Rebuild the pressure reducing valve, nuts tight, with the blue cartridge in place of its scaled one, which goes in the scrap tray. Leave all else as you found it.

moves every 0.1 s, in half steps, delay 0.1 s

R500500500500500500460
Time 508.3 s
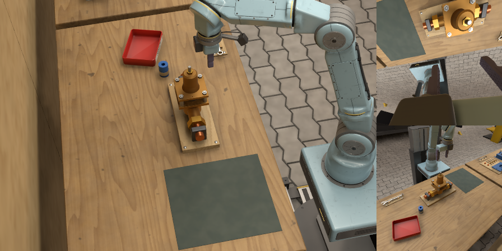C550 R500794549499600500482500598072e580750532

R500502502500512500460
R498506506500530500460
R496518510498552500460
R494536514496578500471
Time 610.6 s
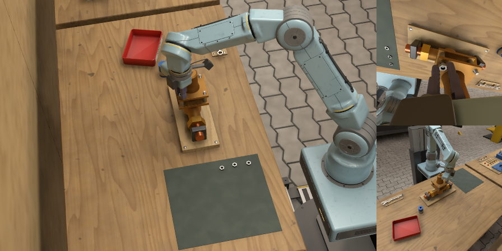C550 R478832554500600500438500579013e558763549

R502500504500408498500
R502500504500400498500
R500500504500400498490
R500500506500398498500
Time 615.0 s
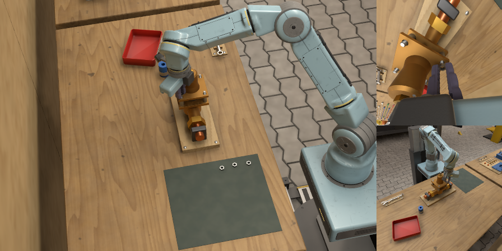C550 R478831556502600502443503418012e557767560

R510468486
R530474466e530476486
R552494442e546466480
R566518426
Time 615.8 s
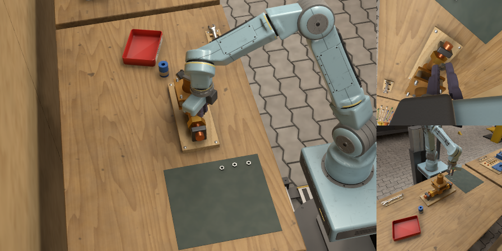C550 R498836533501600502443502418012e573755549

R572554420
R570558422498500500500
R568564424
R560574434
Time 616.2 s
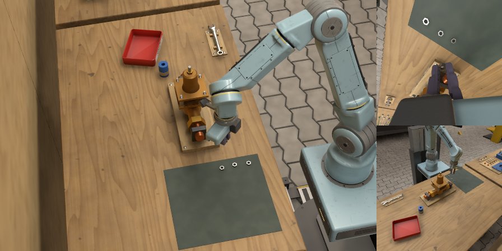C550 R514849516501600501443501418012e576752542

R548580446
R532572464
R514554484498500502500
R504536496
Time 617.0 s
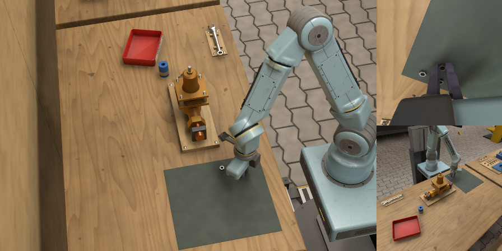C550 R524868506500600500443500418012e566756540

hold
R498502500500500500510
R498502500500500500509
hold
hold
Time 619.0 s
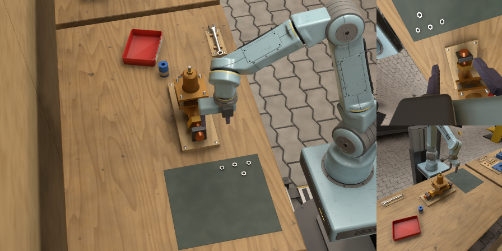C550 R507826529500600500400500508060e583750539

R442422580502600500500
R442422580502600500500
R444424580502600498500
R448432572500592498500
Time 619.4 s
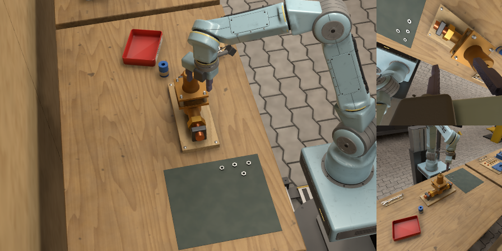C550 R495808547500600500433500575060e575753544

R452450564500582500500
R466498544502556500500
R482544524502530500500
R492568510e494506516
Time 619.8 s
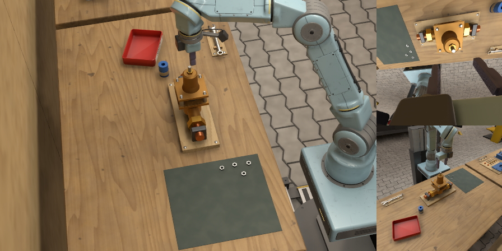C550 R486802558500600500479500598060e567757547

R498568504
R500548500500500500500
R500526500
R500510502
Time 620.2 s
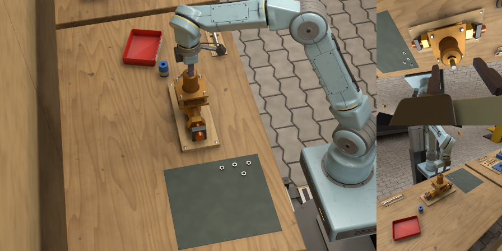C550 R486814559500600500482500598060e566758549

R500506500
hold
R500502500
hold
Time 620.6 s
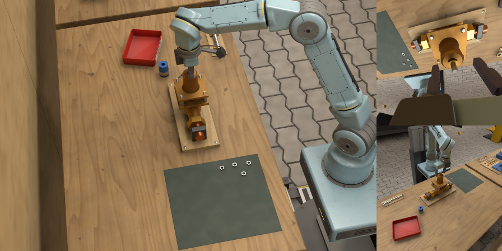C550 R486816559500600500482500598060e566758549

hold
hold
R500514500
R500530502
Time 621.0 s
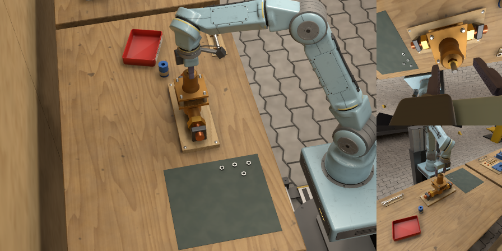C550 R486817559500600500482500598060e566758549

R500540502
R500540500
R500530502
R500520506
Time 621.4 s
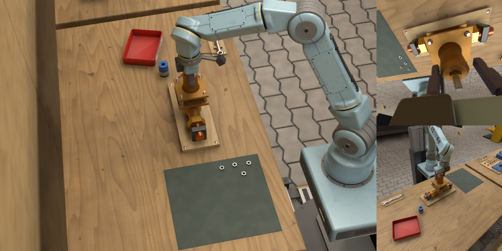C550 R486825560500600500482500598060e565759551

hold
hold
R500502500500500500460
R500500500500500500460
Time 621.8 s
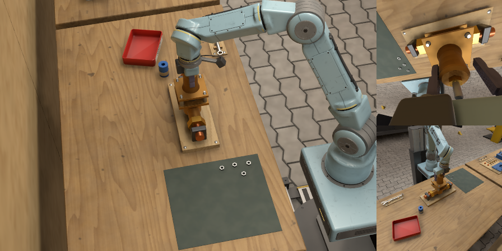C550 R486826560500600500482500598059e565759551

R500500500500500500460
R500500502500500500460
R500500502500500500490
R500500500500500500490
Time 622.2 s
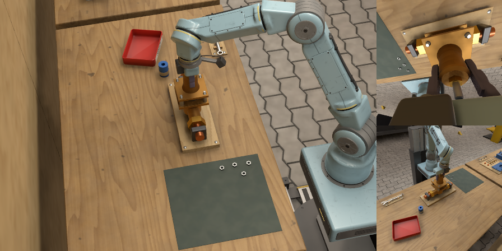C550 R486826560500600500482500598046e565759551

R500500500500500500490
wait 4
R500488500
R500472500
R500440500
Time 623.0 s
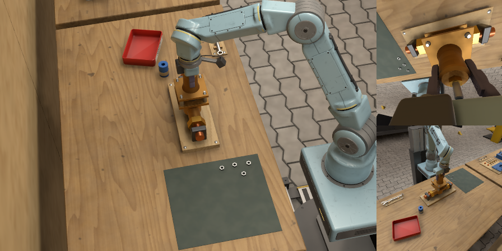C550 R486825560500600499482501598045e565759551

R500414500
R500388498
R500388494
R500422474
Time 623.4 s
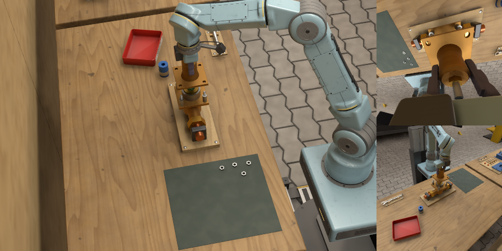C550 R486806560500600500482501598045e566758548

R498466452
R500514430e508492482
R502550416
R502570410
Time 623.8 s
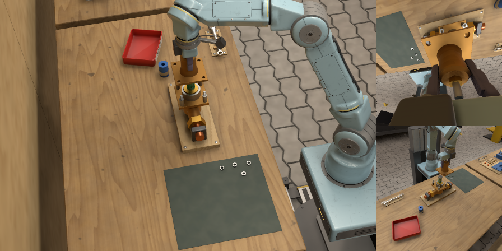C550 R486804548500600499482501598045e567756544

R503576404
R502574408
R502574406
R502574406
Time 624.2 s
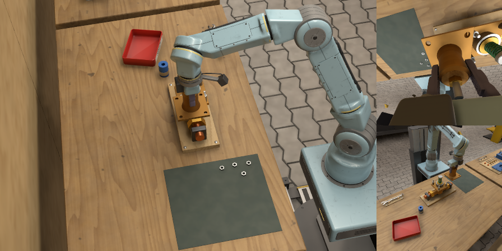C550 R486822527500600499482501598045e565756538

R502572408
R502574406
R502574408e454522476
R502576414
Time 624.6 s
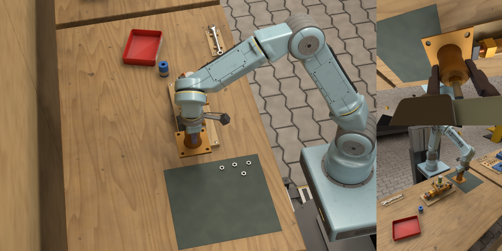C550 R487839507500600499482501598045e557760533

R500576426502500500500
R502564450
R500546478
R500528496
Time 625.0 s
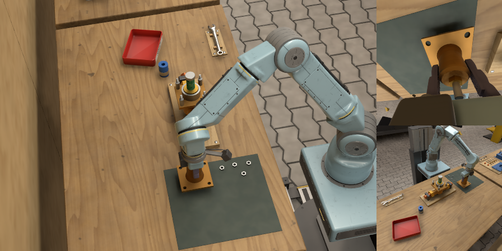C550 R487854493500600499482501598045e549764529

R500514500
R502502502
hold
hold
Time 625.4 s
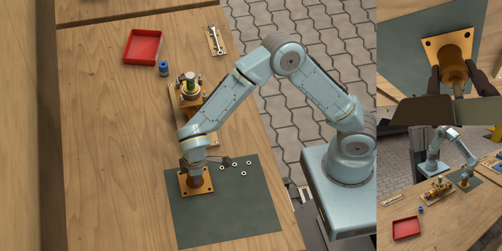C550 R487858492500600500482500598046e547766528

R500500502
R500502502502500500514
hold
hold
hold
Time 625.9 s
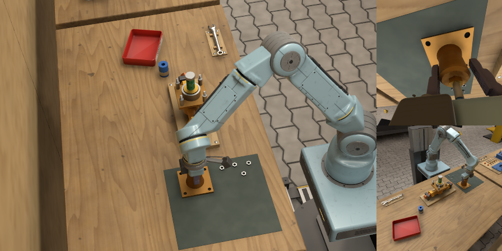C550 R487859492500600500482500598060e547766528

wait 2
R502500498
R502494496
R500474498
R500448504
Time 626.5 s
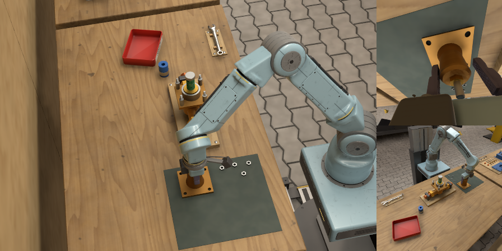C550 R487856492500600501482499598060e548765527

R500420520
R500398536498500500484
R500398560
R498410580
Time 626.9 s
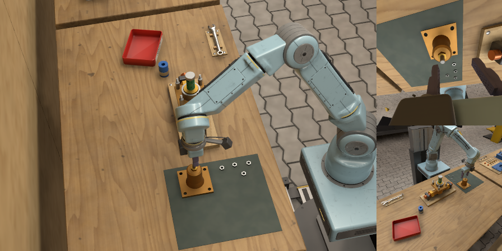C550 R487839498500600500482500598053e555760529

R497428598e536486534
R497440608e528490536
R497448614e524492534
R497452614
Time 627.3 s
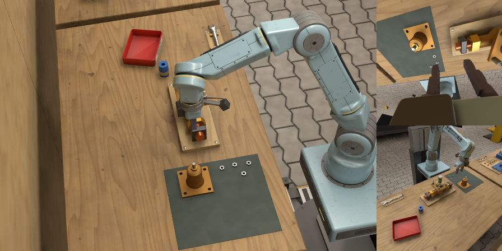C550 R486823520500600500482500598044e564756536

R497454616
R497456616
R499466618
R499482610
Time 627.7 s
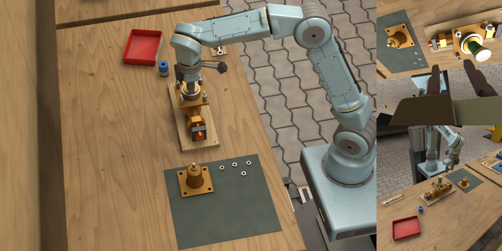C550 R486813549500600500482500598044e567756545

R498508580
R498530546
R500530520
R500520506
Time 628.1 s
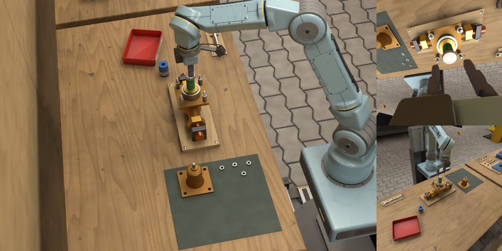C550 R485816561500600500482500598044e566758549

R500512500
hold
R500502500
hold
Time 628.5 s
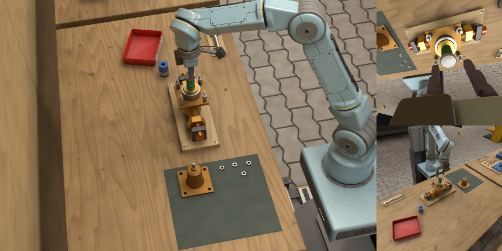C550 R485818561500600500482500598044e566758550

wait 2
R500514500
R500524500
R500522504
R500512506
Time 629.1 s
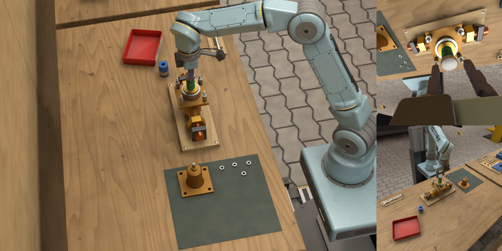C550 R485821561500600500482500598044e565759550

R500506504
hold
hold
R500500500500500500460
R500500500500500500460
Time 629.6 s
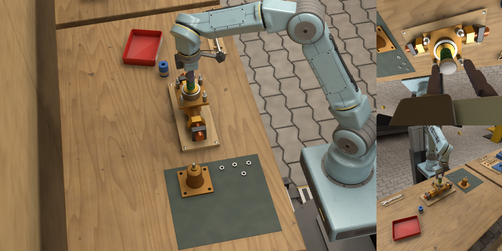C550 R485823562500600500482500598044e565759550

R500500500500500500460
R500500500500500500464
hold
hold
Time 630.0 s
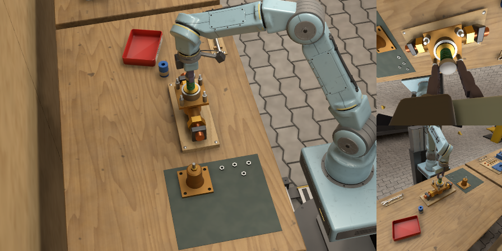C550 R485823562500600500482500598031e565759550

hold
hold
R500488500
R500476498
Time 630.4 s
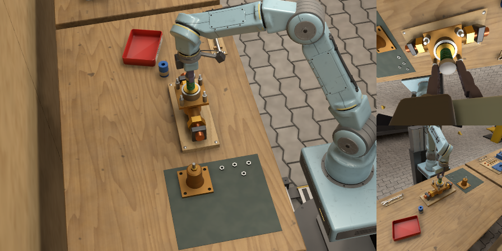C550 R485822562500600500482500598030e565759550

R502464494
R504460488
R514486466e516490490
R522520442
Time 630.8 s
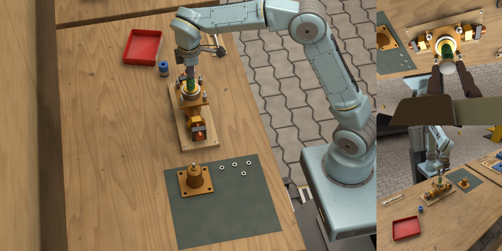C550 R486815560500600500482500598030e567757548

R530546424
R534560414
R538566408
R538566408
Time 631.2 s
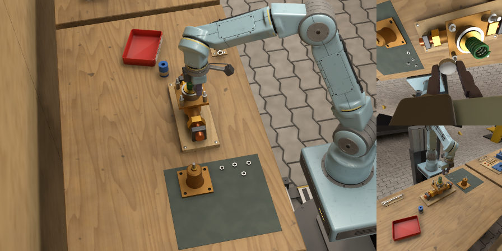C550 R493826542500600500482500598030e572754542

R536564410
R536564410
R536564410
R536566410
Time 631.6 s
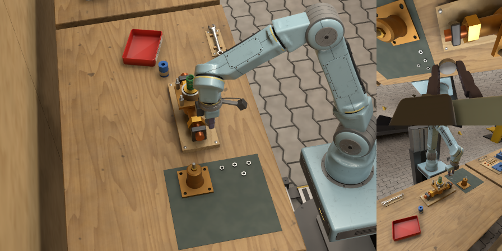C550 R502841522500600500482500598030e573753535

R536566410
R536564408e472510478
R534562412e466512476
R532558422e464514472
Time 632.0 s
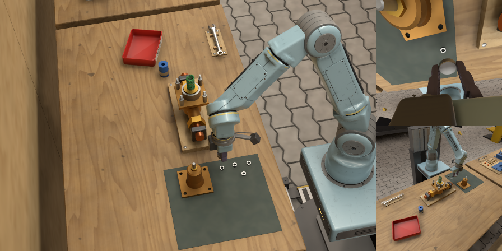C550 R509854505500600500482500598030e569754531

R524548444
R514538470
R504526488
R500518496
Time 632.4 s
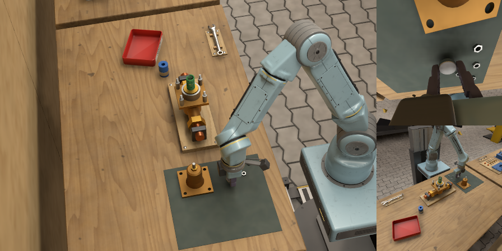C550 R514865492500600500482500598030e562757526

hold
hold
R500504502
R500502502500500500513
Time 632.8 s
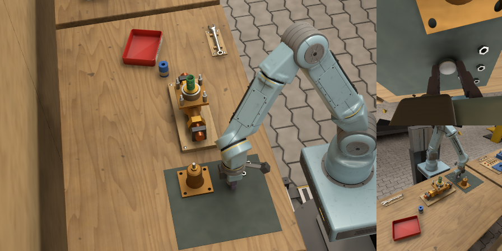C550 R514866492500600500482500598030e561757526

hold
hold
hold
hold
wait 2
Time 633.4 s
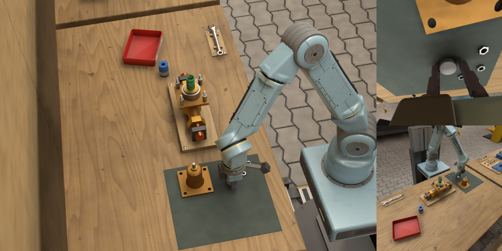C550 R514867492500600500482500598044e561757526

hold
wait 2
R500498496
R500494494
R502474496
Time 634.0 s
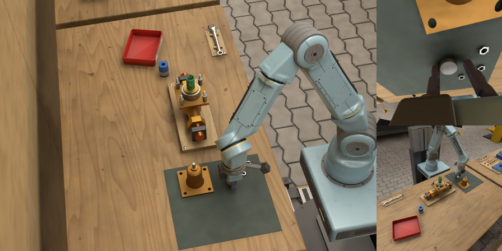C550 R514866491500600500482500598043e561757526

R500450500
R496422508
R490402520500500500526
R484400542
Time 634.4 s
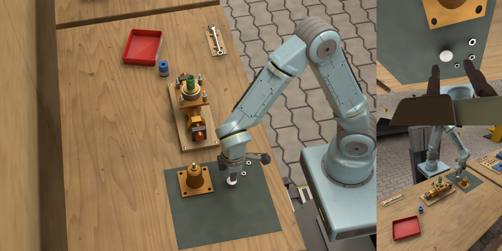C550 R513850493499600500482500598045e572752527

R474408564500500498500
R464422584
R462432592
R459438596
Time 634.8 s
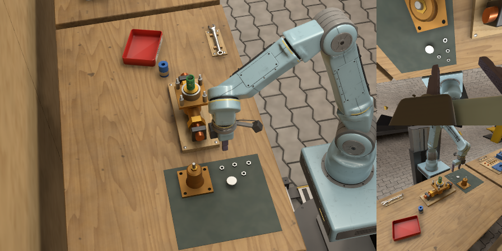C550 R506832510500600500482500598069e579750530

R459438596
R459438596
R459438596e484510536
R459438596
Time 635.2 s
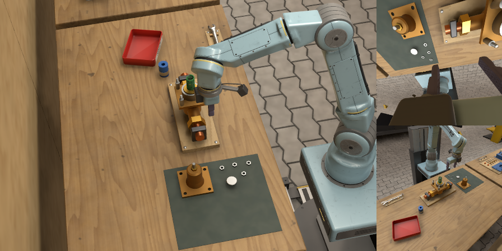C550 R497818531500600500482500598069e577751536

R459438598
R462446592
R464464584
R472504566
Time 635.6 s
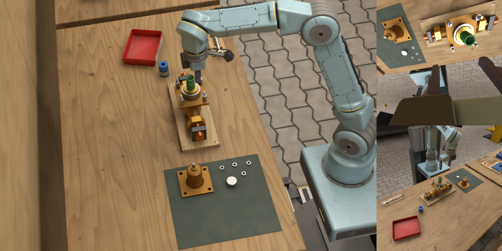C550 R489806551500600500482500598069e570755544

R480548546
R490586522
R498606506
R500594500
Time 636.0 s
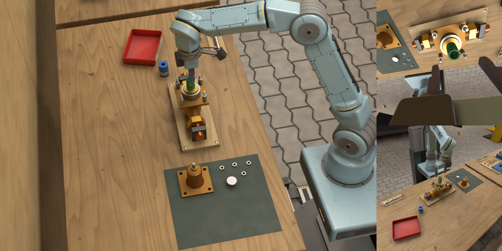C550 R486819557501600500482500598069e566758548

R500570500
R500544500
R502522498e498504510
R500510498
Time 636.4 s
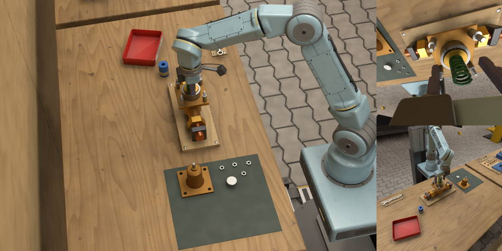C550 R486833557500600501482500598069e564759550

hold
R500502500
hold
hold
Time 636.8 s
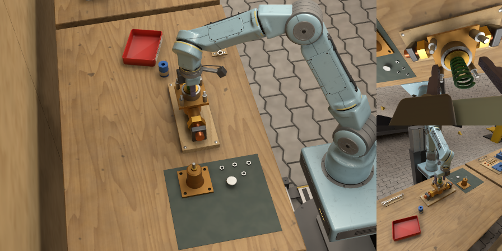C550 R486834557500600501482500598069e564760551

hold
R500512500
R500524502
R500522504498500500500
R500512506
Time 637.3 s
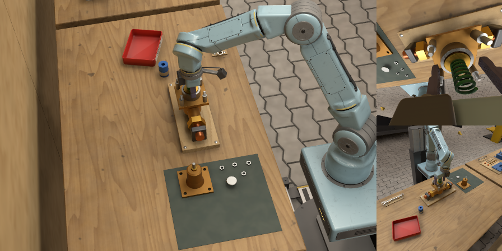C550 R486837558500600500482500598069e563760552

R500506504
hold
hold
R500500500500500500460
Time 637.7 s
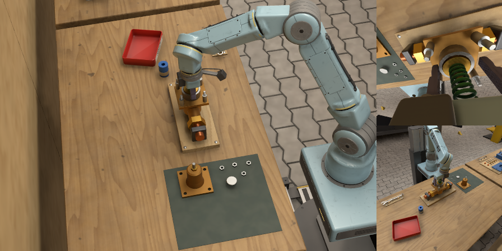C550 R486838558500600500482500598069e563761552

R500500500500500500460
R500500500500500500460
R500500500500500500490
R500500500500500500490
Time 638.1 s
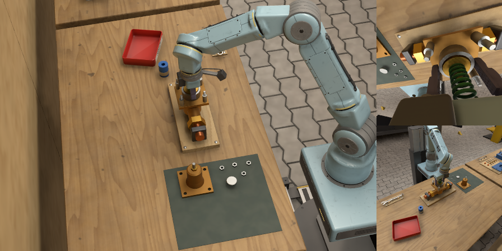C550 R486838558500600500482500598059e563761552

R500500500500500500490
hold
hold
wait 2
R500488500
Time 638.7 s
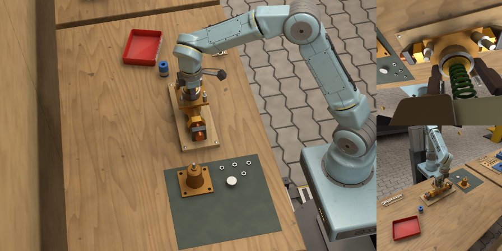C550 R486838558500600500482500598059e563761552

R500472500
R500444500
R500418500
R502400494
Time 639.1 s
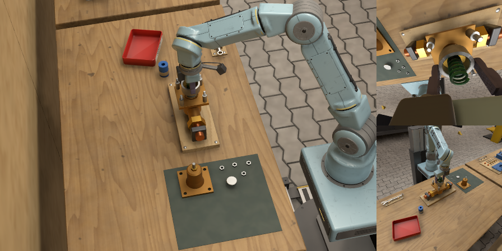C550 R486827558500600500482501598059e565759550

R506398486
R520432462
R532472440
R542512418
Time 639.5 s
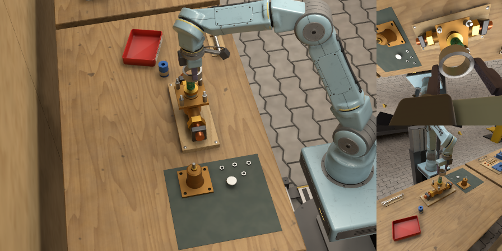C550 R489812553500600500482500598059e569756546

R548540406
R553552400502500500500
R553552400
R553550402
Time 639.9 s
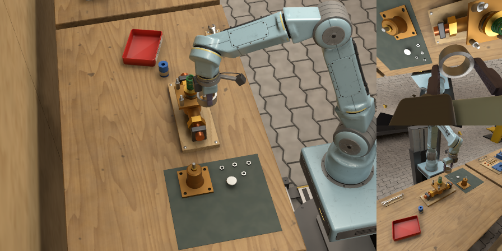C550 R502822529500600500482500598059e580750534

R553550402
R553552400
R551550402
R553552402e502498484
